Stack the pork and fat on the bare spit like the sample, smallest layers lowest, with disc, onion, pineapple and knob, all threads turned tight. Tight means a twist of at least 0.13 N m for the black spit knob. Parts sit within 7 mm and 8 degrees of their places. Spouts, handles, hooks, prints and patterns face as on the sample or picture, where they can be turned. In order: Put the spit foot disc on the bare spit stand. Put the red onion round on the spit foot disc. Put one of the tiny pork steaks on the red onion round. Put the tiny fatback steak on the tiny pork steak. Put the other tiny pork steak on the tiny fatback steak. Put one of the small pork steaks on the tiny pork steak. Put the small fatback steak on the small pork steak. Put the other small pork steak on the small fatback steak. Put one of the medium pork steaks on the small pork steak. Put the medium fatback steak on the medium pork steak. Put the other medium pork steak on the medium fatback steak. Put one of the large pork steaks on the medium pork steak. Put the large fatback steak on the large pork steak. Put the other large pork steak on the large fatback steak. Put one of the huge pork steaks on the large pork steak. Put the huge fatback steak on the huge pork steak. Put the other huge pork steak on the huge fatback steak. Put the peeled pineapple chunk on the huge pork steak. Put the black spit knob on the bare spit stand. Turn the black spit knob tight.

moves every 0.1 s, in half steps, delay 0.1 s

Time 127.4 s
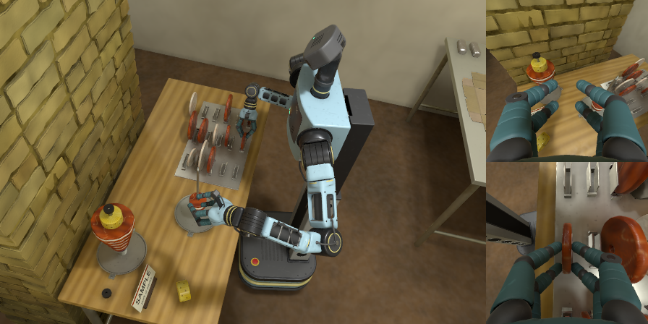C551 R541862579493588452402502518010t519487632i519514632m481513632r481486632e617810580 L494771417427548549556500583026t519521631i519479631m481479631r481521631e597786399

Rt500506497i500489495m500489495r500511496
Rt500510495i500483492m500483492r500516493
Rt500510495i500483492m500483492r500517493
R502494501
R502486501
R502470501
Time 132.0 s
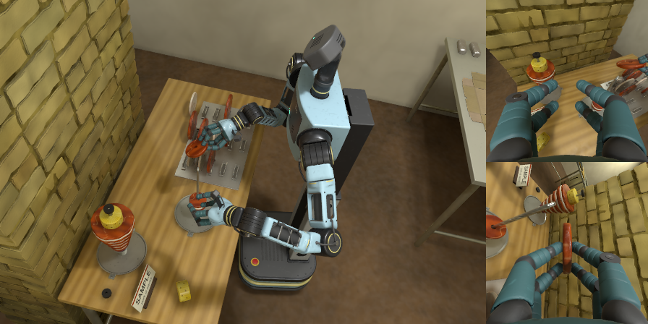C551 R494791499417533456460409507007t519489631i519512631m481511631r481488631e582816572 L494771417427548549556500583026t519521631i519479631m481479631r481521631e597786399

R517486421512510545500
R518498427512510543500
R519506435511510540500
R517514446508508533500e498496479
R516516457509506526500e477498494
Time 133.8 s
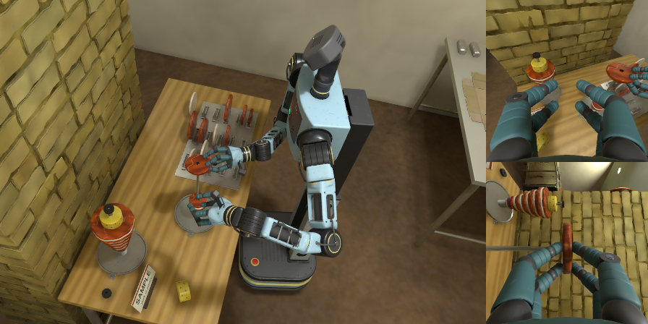C551 R498792478406501467500400498007t519489631i519512631m481511631r481488631e583815561 L494771417427548549556500583026t519521631i519479631m481479631r481521631e597786399

hold
hold
Re477498508
R502498501499500502500e437496527
R502498501e398488540
Re378478544
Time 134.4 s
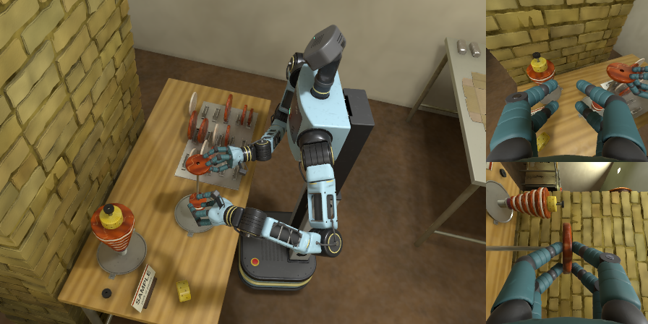C551 R499792478406500467500400498007t519489631i519512631m481511631r481488631e580815563 L494771417427548549556500583026t519521631i519479631m481479631r481521631e597786399

Re373464537
Re375452531
R503498502e379440522
Re385430514
Re393420505
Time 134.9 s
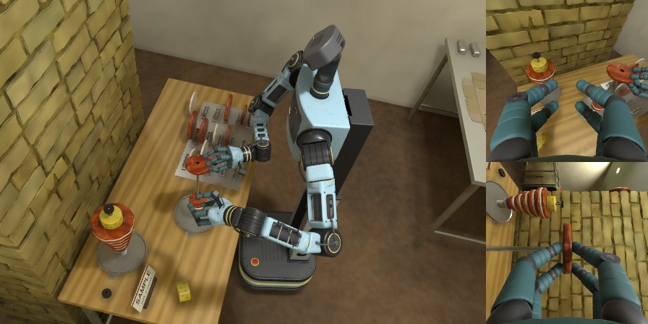C551 R498792478406500467501400498007t519489631i519512631m481511631r481488631e554808571 L494771417427548549556500583026t519521631i519479631m481479631r481521631e597786399

Re402412497
Re409406490
R500498503e433422487
R500498503e463452491
hold
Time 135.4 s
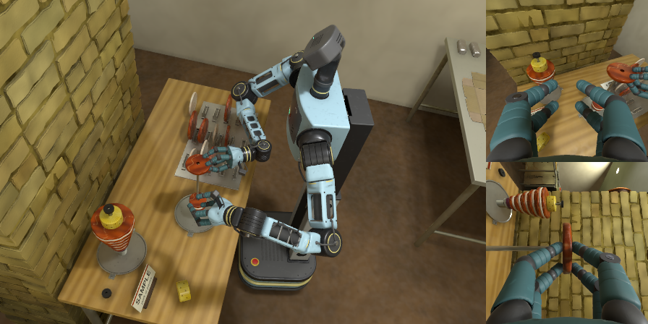C551 R498792478406500467501400498007t519489631i519512631m481511631r481488631e533790571 L493771417427548549556500583026t519521631i519479631m481479631r481521631e598786399

hold
hold
hold
R503500502500500503500
R503502502499500504500
R505508503498500506500
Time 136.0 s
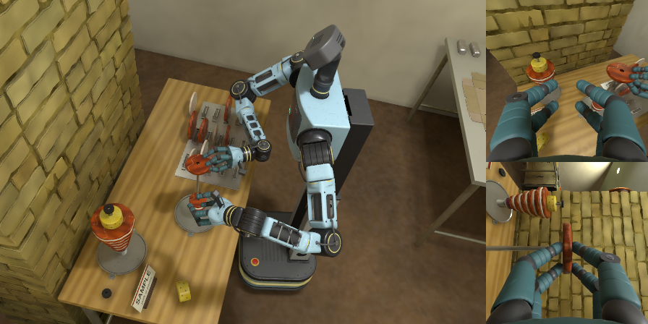C551 R498792478406500467501400498007t519489631i519512631m481511631r481488631e532787570 L494771417427548549556500583026t519521631i519479631m481479631r481521631e598786400

R505514503497500508500
R503522502
R503530502
R503546502t500508497i500483492r500516492
R502564504e512516494
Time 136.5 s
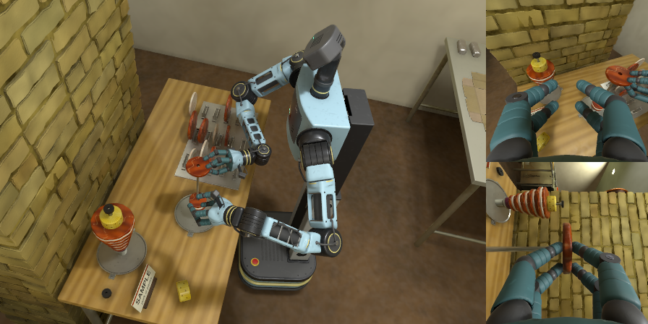C551 R499797478406496467505400499007t519489631i519512631m481511631r481488631e533789570 L494771417427548549556500583026t519521631i519479631m481479631r481521631e598786400

R502588504e519522491
R503604502e525528486
R503620502e533534482
R503626502502500497500e537536475
R503626502504500491500e537532475
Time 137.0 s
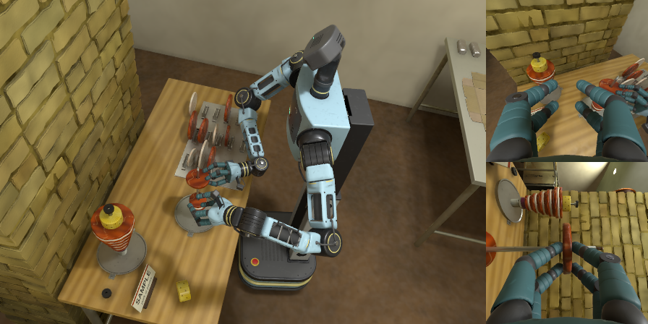C551 R498821478406496468505400499007t519488631i519512631m481511631r481488630e539796567 L494771417427548549556500583026t519521631i519479631m481479631r481521631e598786399

R503620502507500483500e535528478
R503606502509500474500e525520486
R503590502510500468500
R502564504509498470500
R502542504506498477500t500506497i500487494m500487494r500512495
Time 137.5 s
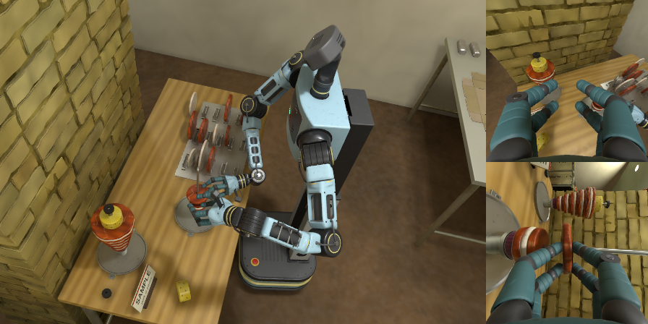C551 R499842478406511468490401494007t519488631i519512631m481511631r481488630e544800563 L494771417427548549556500583026t519521631i519479631m481479631r481521631e598786399

R500520503504500488500t500502499i500496498m500496498r500504498
R502508501502500494500t500499500i500501500m500501500r500499500
Rt500497500i500503500m500503500r500497500
Rt500496500i500504500m500504500r500496500
Rt500496500
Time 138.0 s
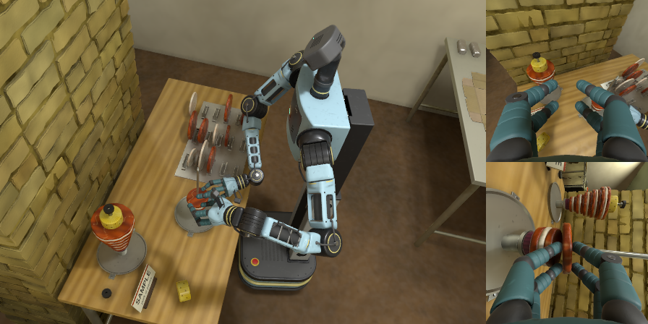C551 R499847478407520468482402491013t519486630i519515631m481514631r481485631e545801564 L494771417427548549556500583026t519521631i519479631m481479631r481521631e597786399

Rm500503500r500497500
Rt500496501
Ri500501500
Rt500496501r500497500
Rt500496501
Rt500495501
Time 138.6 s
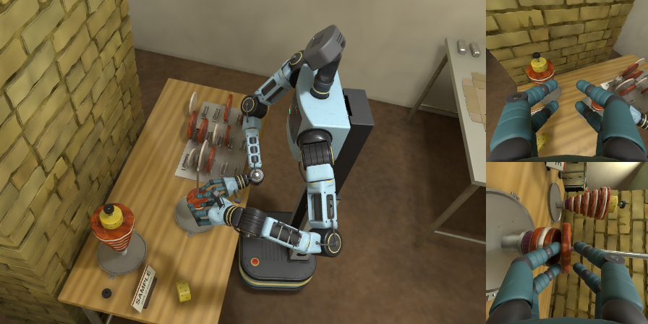C551 R499846478407520468482402491016t519485630i519517631m481517631r481483630e545801564 L494771417427548549556500583026t519521631i519479631m481479631r481521631e597786399

Rr500497501
Rt500495501
R503500502
R508500506t500495502
R519498508
R536494515t500495502
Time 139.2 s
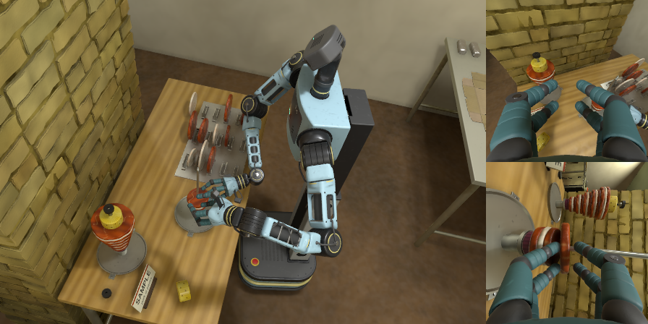C551 R499846478407520468482402491018t519483631i519518631m481517631r481482631e545801564 L494771417427548549556500583026t519521631i519479631m481479631r481521631e597786399

R549490520t500496501
R552482527499500494500t500499500r500501500e499502529
R543478533498500489500t500503499m500501500r500503500e493496537
R529474538495500479500e485490548
R514470542495502472500i500499500m500499500r500501500
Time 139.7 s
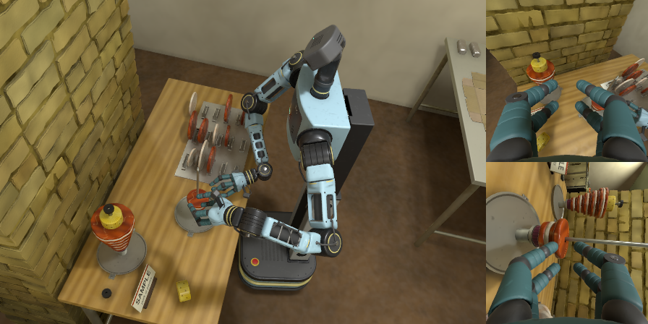C551 R508844483409524467478403492021t519480632i519518631m481518631r481482631e545802570 L494771417427548549556500583026t519521631i519479631m481479631r481521631e598786399

R501468547494502467500t500505498i500494498m500493498r500505498
R492468553495502462500t500501500i500499500m500499500r500501500
R481468558493504458500t500504499i500494498m500494498r500506498
R474468560492506455500t500507498i500489496m500489496r500511497e480462574
R466470562494506454500t500500501i500502501m500502501r500499501
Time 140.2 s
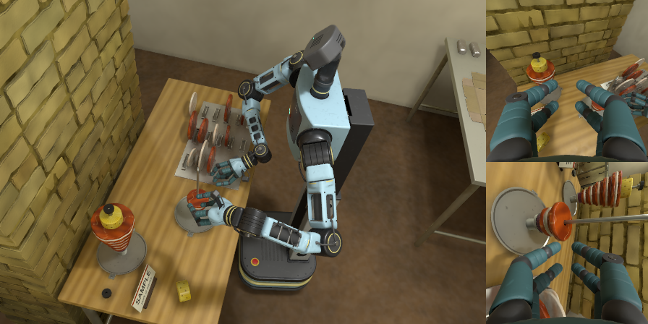C551 R507838494418547467452413496012t519485630i519513630m481513630r481486630e541797584 L494771417427548549556500583026t519521631i519479631m481479631r481521631e597786399

R459474564495506455500t500498501i500505502m500505502
R454476568496508453500m500507502
R450480570496510453500
R447484571498510454500t500499500e486446554
R445490571498512454500
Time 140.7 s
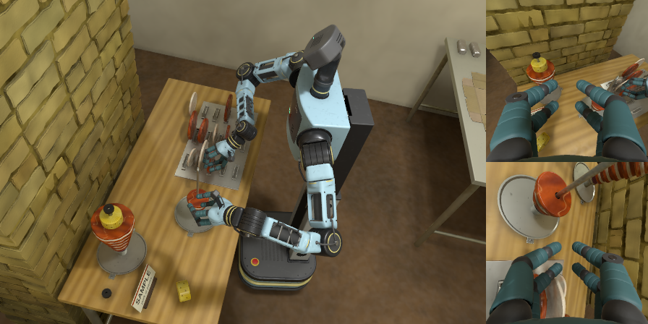C551 R497833510439573470422437503015t519484631i519515631m481516631r481484631e538786602 L494771417427548549556500583026t519521631i519479631m481479631r481521631e598786400

R444494573501512454500
R444500573501514454500
R446506572504514453500
R449510569504514453500
R454516565505516455500
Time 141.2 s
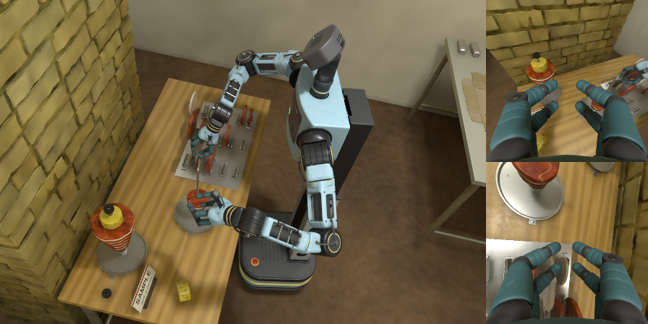C551 R486834524462589475407463510015t519484631i519516631m481516631r481484631e536778608 L494771417427548549556500583026t519521631i519479631m481479631r481521631e598786399

R459522562505516455500
R464526558507516456500
R472530554508516457500
R481534548511516456500
R489536544511516456500
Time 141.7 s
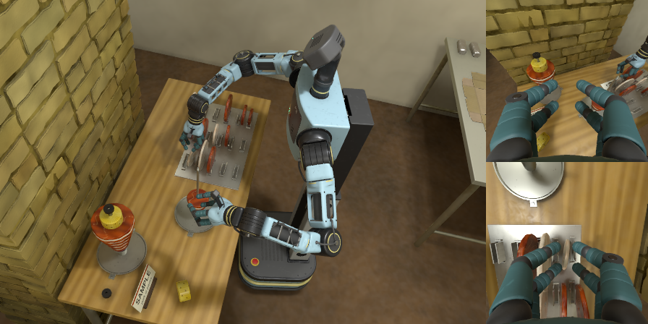C551 R478839536492598482402495520015t519484631i519516631m481516631r481484631e533775605 L494771417427548549556500583026t519521631i519479631m481479631r481521631e598786399

R495536535512516459500
R501536530513514465500
R507532522512512469500
R510526517512510476500
R510516510508506486500
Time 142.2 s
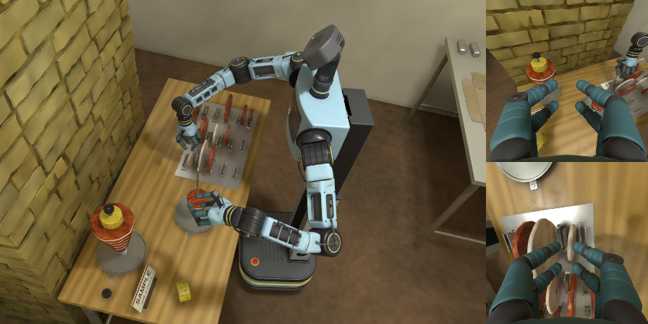C551 R478847543518598490407521531015t519484631i519516631m481516631r481484631e528777594 L494771417427548549556500583026t519521631i519479631m481479631r481521631e598786400

hold
hold
hold
R502504501
R502512501
R502526501499500502500
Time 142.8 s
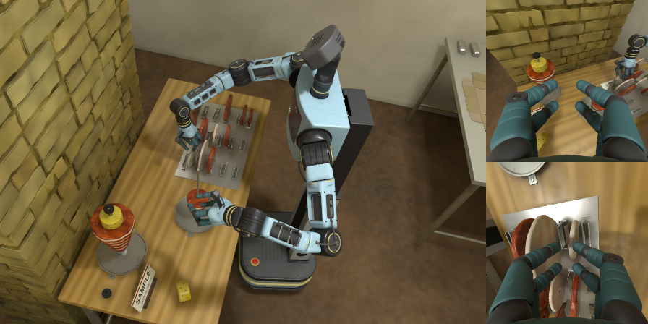C551 R479849544522597492409524533015t519484631i519516631m481516631r481484631e528777590 L494771418427548549556500583026t519521631i519479631m481479631r481521631e598786400

R502536501
R503544502e501510481
R503546502
R503538502
R502526501
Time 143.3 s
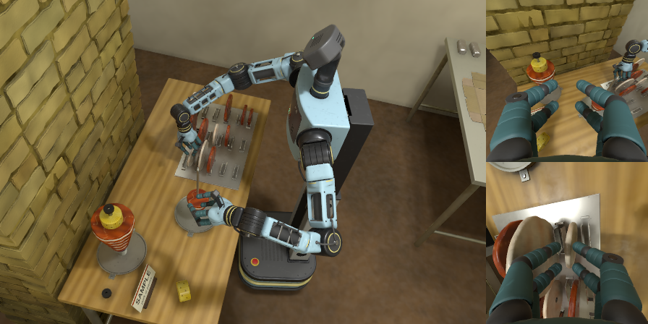C551 R479858544522597492409524533015t519484631i519516631m481516631r481484631e528779587 L494771417427548549556500583026t519521631i519479631m481479631r481521631e598786400

hold
hold
hold
Rt500505500i500495500m500495500r500505500
hold
Rt500505500i500495500m500495500r500505500
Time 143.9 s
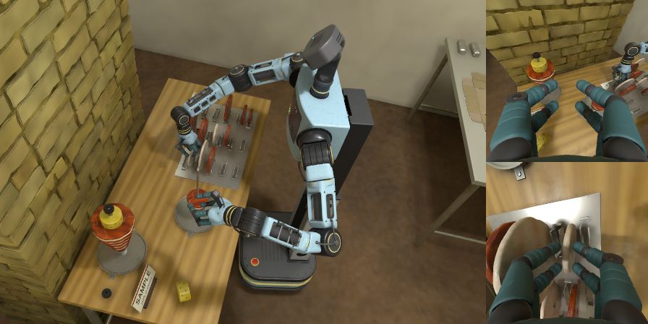C551 R479860544522597492409523533014t519485631i519515631m481515631r481485631e528780586 L494771417427548549556500583026t519521631i519479631m481479631r481521631e598786400

Rt500505500i500495500m500495500r500505500
Rt500502499i500496498m500497498r500504498
Rt500505497i500490495m500491496r500510496
Rt500509495i500484492m500485493r500515493
Rt500510495i500484492m500484492r500515492
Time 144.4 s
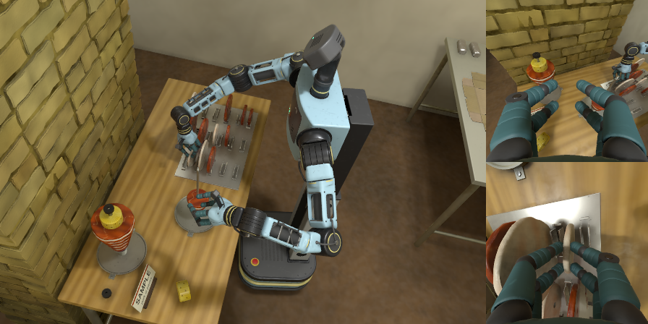C551 R479860544522597492409523533006t519489631i519511631m481512631r481490631e528780586 L494771417427548549556500583026t519521631i519479631m481479631r481521631e598786400

Rt500509496r500514493
R503492502
R503486502t500508497m500485493
R503470502503500507500
R503456502506500516500
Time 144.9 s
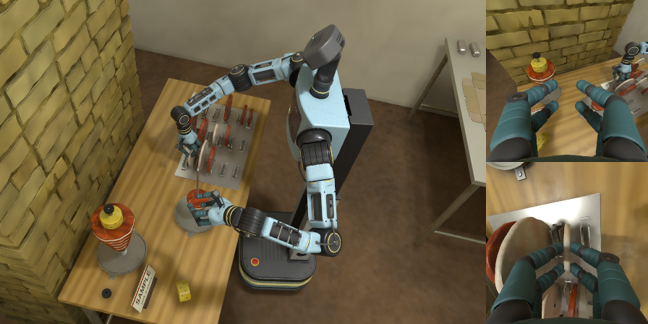C551 R479859544522597492409523533004t519490630i519510631m481511630r481491630e528780586 L494771417427548549556500583026t519521631i519479631m481479631r481521631e598786400

R506440502509500526500
R507434500509500529500
R507436500509500526500
R504446501508500520500
R503464502505500513500
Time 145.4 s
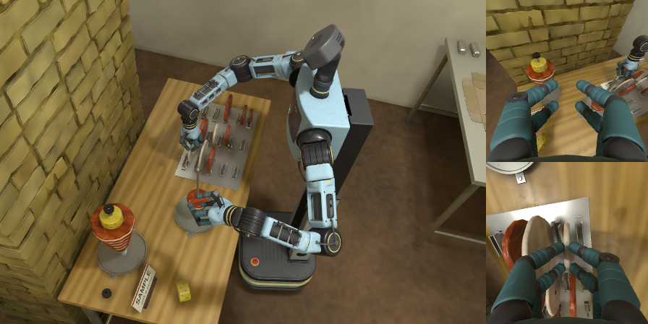C551 R479848543505600498406506534004t519490630i519510630m481510630r481491630e530776597 L494771418427548549556500583026t519521631i519479631m481479631r481521631e598786400

hold
R502494501
hold
hold
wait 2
R502500501
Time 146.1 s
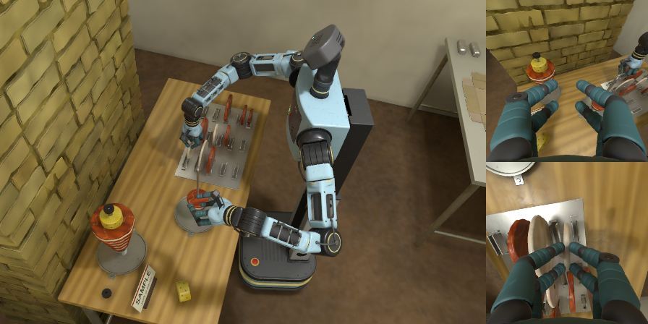C551 R479844543499600500406499534004t519490630i519510630m481510630r481491630e530775600 L494771417427548549556500583026t519521631i519479631m481479631r481521631e598786400

hold
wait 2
R506482495497496508500e499488512
R509462487494492515500
R513440478491488526500
R518426471490486532500
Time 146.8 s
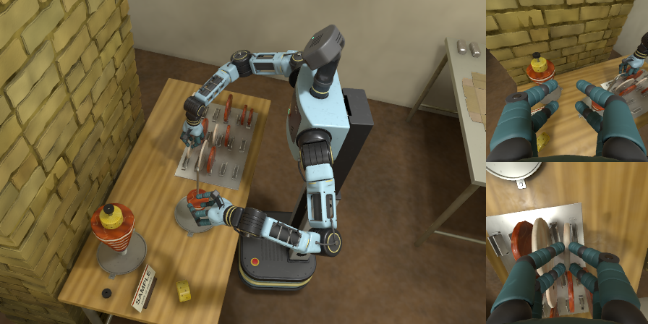C551 R479839541492600497405493531004t519490630i519510630m481510630r481491630e530772603 L493771417427548549556500583026t519521631i519479631m481479631r481521631e598786400

R519412462491484537500
R522404455491482540500
R524398446492482543500
R524394441492482543500
R526394435492482543500e488472496
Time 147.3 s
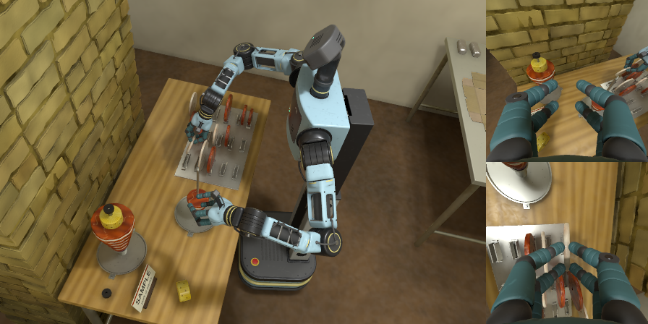C551 R483818531463592488408466520004t519490630i519510630m481510630r481491630e532768608 L494771418427548549556500583026t519521631i519479631m481479631r481521631e598786400

R529398432494482543500e482472484
R532404427494484543500e476476471
R532410424496484544500e473478462
R531418422496486544500
R531428422498486545500
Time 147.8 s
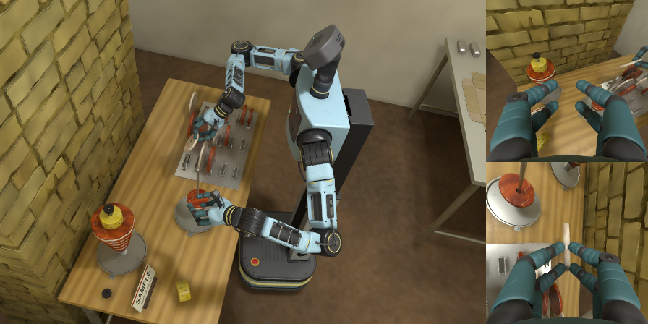C551 R488797514438575479422439511004t519490630i519510630m481510630r481491630e527762602 L494771417427548549556500583026t519521631i519479631m481479631r481521631e598786399

R531440422498488545500
R530450423498488545500i500486494m500485493
R530464426499488546500
R531474429499488546500e483494427
R529486432501490547500e486496426
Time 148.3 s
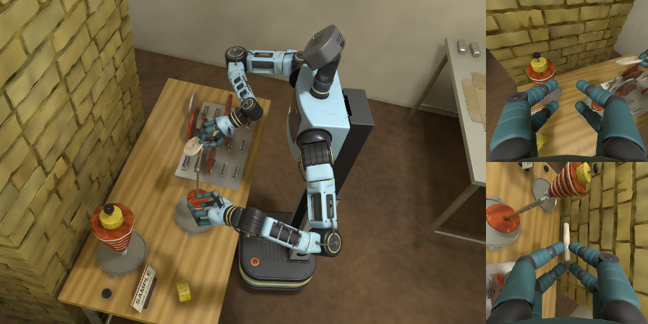C551 R493787499420554473443418506004t519490630i519510630m481510630r481491630e522761590 L494771417427548549556500583026t519521631i519479631m481479631r481521631e598786399

R526496435501492547500e490500424
R524508441502492546500e496508426
R524514446502492546500e500508427
R520520455502494546500
R518524461502496543500
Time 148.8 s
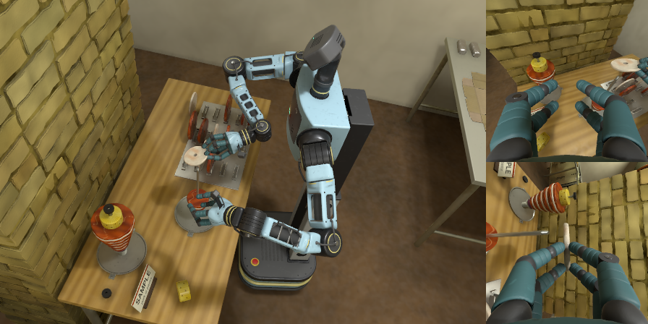C551 R498787485408524468474403502004t519490630i519510631m481510630r481491630e520762574 L494771417427548549556500583026t519521631i519479631m481479631r481521631e598786399

R516526470502498538500
R513526478501498530500
R508522489502498518500
R505516496
R502510501
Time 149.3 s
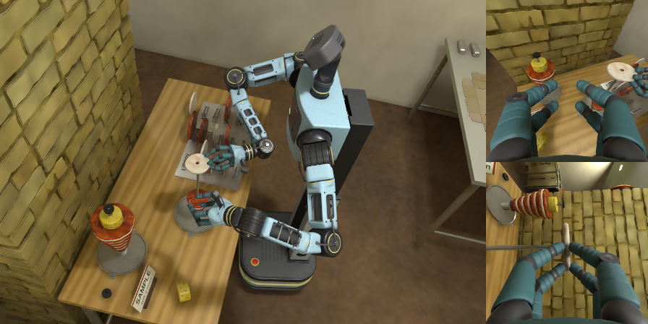C551 R500792479406502467497400501004t519490630i519510631m481510630r481491630e522765563 L494771417427548549556500583026t519521631i519479631m481479631r481521631e598786399

hold
hold
hold
R503500502499500504500
R506502502499500509500
R506508502496500512500e504504483
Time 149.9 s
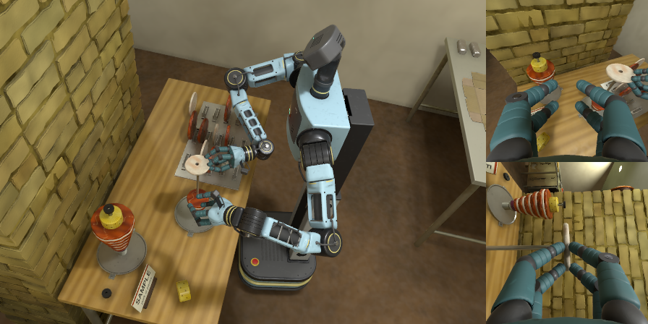C551 R500793479406502467498400500004t519490630i519510631m481510630r481491630e522766563 L494771417427548549556500583026t519521631i519479631m481479631r481521631e598786399

R506514502496500512500
R505520503
R505526503499500504500
R503538502e512534496
R503554502e518550503
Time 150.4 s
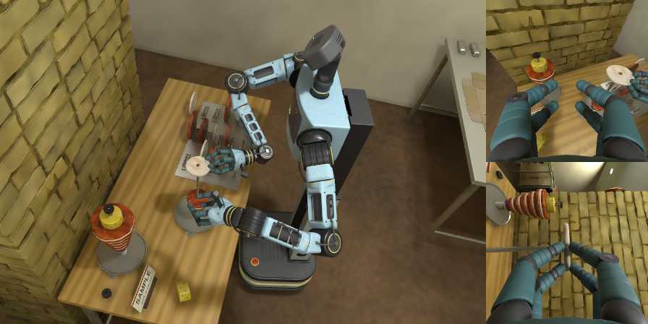C551 R501796479406495467505400502004t519490630i519510631m481510630r481491630e523768560 L494771417427548549556500583026t519521631i519479631m481479631r481521631e598786399

R503574502e529574508
R502594504e537580507
R502612504e548588505
R503622502501500498500
R505624503503500492500
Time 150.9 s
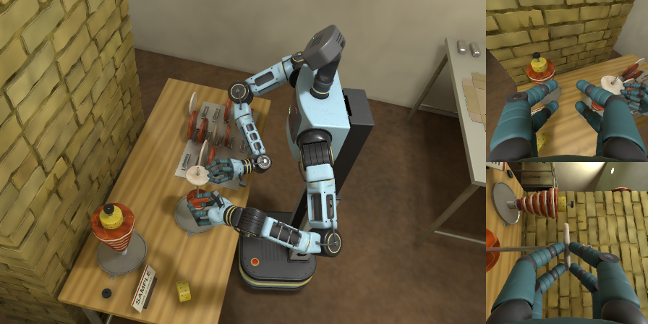C551 R501813479406494467505400502004t519490630i519510631m481510630r481491630e530782561 L494771417427548549556500583026t519521631i519479631m481479631r481521631e598786399

R505620503503498485500m500484492r500513494
R503606502506498477500e529534491
R502590504510500473500e519520494
R502564501509500474500
R502542501506500482500t500506498i500489496m500488495r500510496
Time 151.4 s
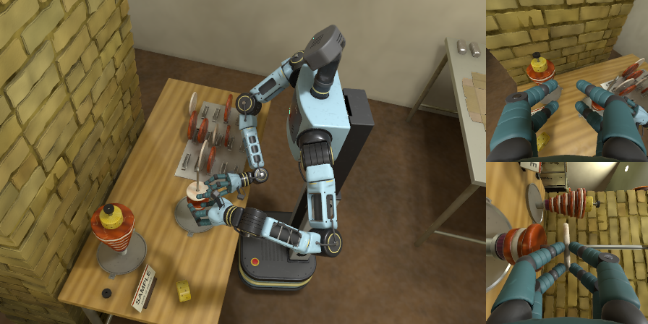C551 R501840479406508467493400498004t519490630i519510631m481510630r481490630e539794559 L494771417427548549556500583026t519521631i519479631m481479631r481521631e598786399

R502520501503500490500t500502499i500496498m500496498r500503498
Rt500499500i500501500m500501500r500499500
Rt500497500i500503500m500503500r500497500
Rt500497500i500503500m500503500r500497500
Rr500497500
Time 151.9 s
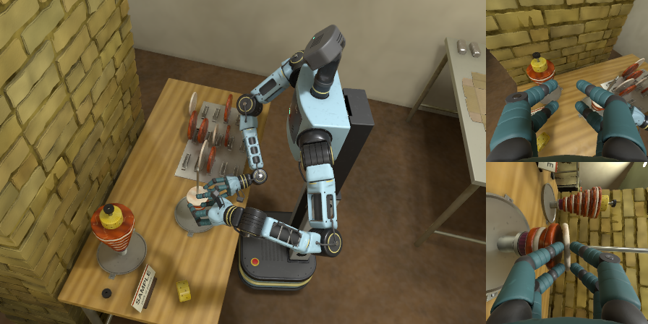C551 R501844479406514468486401496008t519488630i519512631m481513631r481489630e539794559 L494771417427548549556500583026t519521631i519479631m481479631r481521631e598786399

R503500502t500498500
hold
Rt500498500r500497501
hold
hold
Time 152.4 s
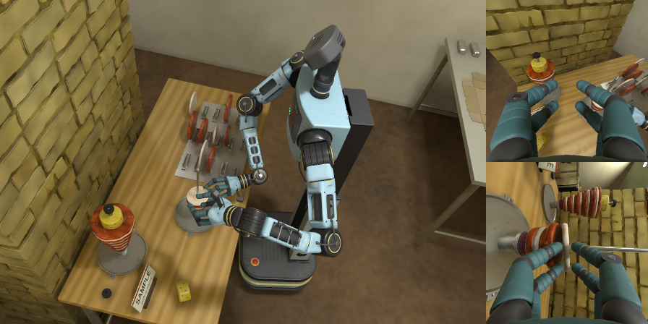C551 R501844479406514468486401496011t519486630i519514631m481515631r481487630e539794559 L494771417427548549556500583026t519521631i519479631m481479631r481521631e598786399

R507498505r500497501
R517496507t500498501
R535494513
R551490521501500498500t500498500i500504500m500503500r500495500
R552488534503504492500t500498500r500497500e494500523
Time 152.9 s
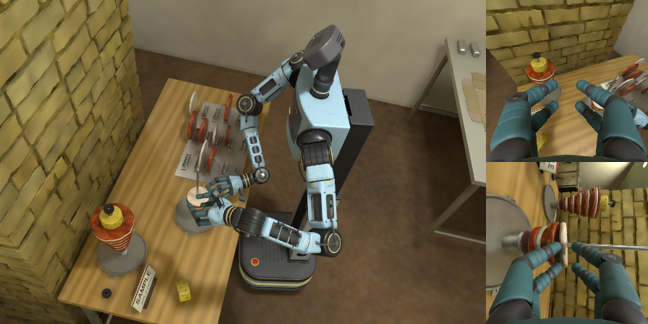C551 R504843480406515468486401496014t519484631i519514631m481515631r481484631e539795560 L493771417427548549556500583026t519521631i519479631m481479631r481521631e598786399

R545486544506508485500m500503500
R532486559509512477500i500502500
R521484571511516471500
R515484586513520465500t500499500e483486566
R511484599515522462500e482482573
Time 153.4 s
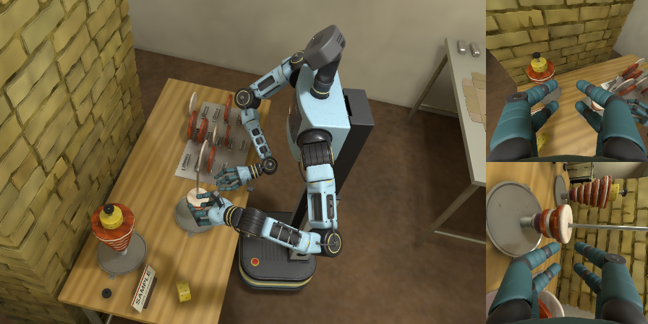C551 R512841491408530475471405492019t519482631i519518631m481518631r481482631e537794569 L494771417427548549556500583026t519521631i519479631m481479631r481521631e597786399

R511484613515522462500e485478583
R512486621515522462500e491476592
R514488630514522459500e498472599
R516490634514524459500e508470603
R519492636516524460500e515468604
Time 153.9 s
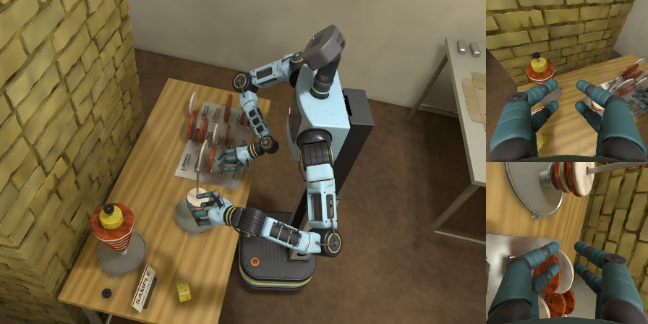C551 R515839516419558493443419488020t519482631i519518631m481518631r481482631e534789587 L494771417427548549556500583026t519521631i519479631m481479631r481521631e597786399

R523494637516524460500e523464602
R526498636518524461500e532464601
R528500637516524460500e538458598
R529504636516524460500e545454596
R531508637516524460500e551450590
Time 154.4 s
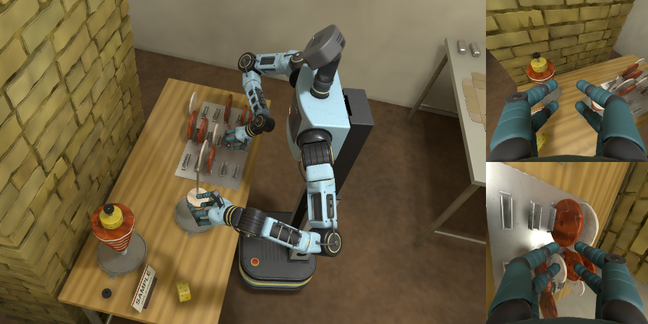C551 R520839545440579513420441492020t519481631i519518631m481518631r481482631e540781610 L494771417427548549556500583026t519521631i519479631m481479631r481521631e598786400

R532512635518524461500e556450584
R534514635519524459500e558450573
R536514633517524458500
R538516633517524458500
R538518630518524461500
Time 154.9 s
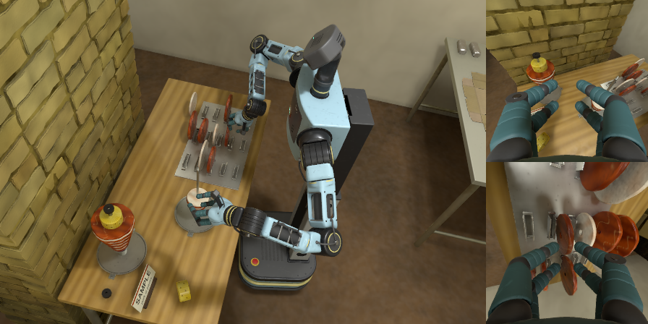C551 R528842574469590531405468501021t519481631i519518631m481518631r481482631e552770628 L494771418427548549556500583026t519521631i519479631m481479631r481521631e598786399

R538518623518524461500
R535516613515522464500
R533516602514520466500
R529514584512516472500
R523510565511512478500
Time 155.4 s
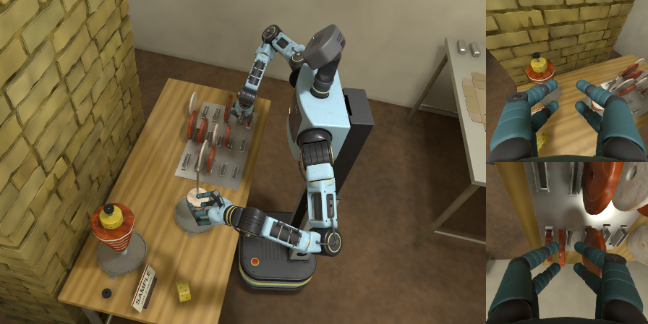C551 R536845599500590544401493514021t519481631i519518631m481518631r481482631e564763637 L494771418427548549556500583026t519521631i519479631m481479631r481521631e598786399

R514506539
R509502519503504495500
hold
hold
hold
hold
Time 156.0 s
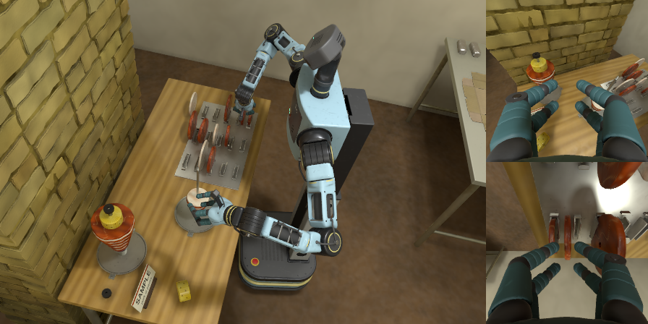C551 R538846606509588547402500518021t519481631i519518631m481518631r481482631e567761638 L494771418427548549556500583026t519521631i519479631m481479631r481521631e598786399

hold
R500506503
R501512506
R501524513
R502534518500498503500
R504540522
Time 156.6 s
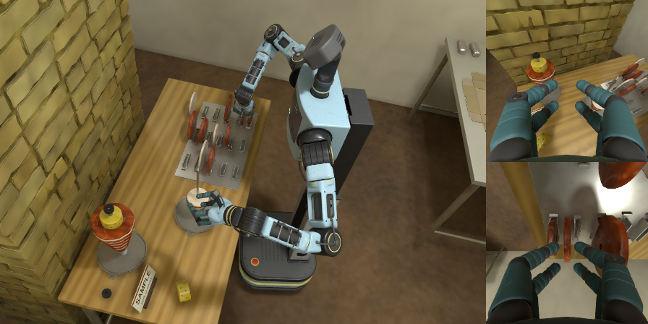C551 R538849607509588547402500518021t519481631i519518631m481518631r481482631e567762638 L494771418427548549556500583026t519521631i519479631m481479631r481521631e598786399

R507540522
R506532519
R505522513
R503512507
hold
